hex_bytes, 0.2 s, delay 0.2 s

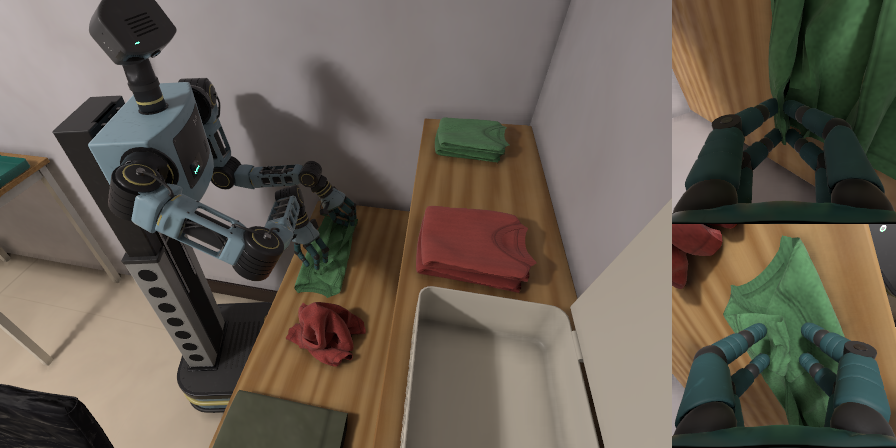R -104 874 789, 28 92 -28, -68 40 62, 33, tips 18 -24 131, 19 25 131, -19 25 131, -19 -24 131. L 9 884 987, 57 81 -15, -77 59 23, 1, tips 18 6 131, 19 -10 132, -19 -8 132, -19 8 132. Base. Camera 921, -3 67 74, 100 5 0

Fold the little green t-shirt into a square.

800800800800800800B568008008008008008008008008008008008007FC7B57A8785802803FFF800800800800800800800800800800800800800800800
